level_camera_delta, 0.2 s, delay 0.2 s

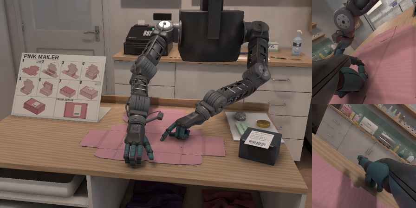R -60 556 927, -3 96 -28, -8 -28 -96, 0, tips 64 96 80, 23 67 98, 5 70 103, -13 65 98. L 88 563 1105, -29 94 -16, 80 33 50, 0, tips 33 -79 93, 30 -116 119, 5 -40 64, -10 -37 59. Base. Camera 547, 0 34 94, 100 0 0

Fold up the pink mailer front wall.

R499507501t500500500i500500501m500500500r500499501 L503523504503499493500t500502503i496520506m500500500r500500501 B500500500
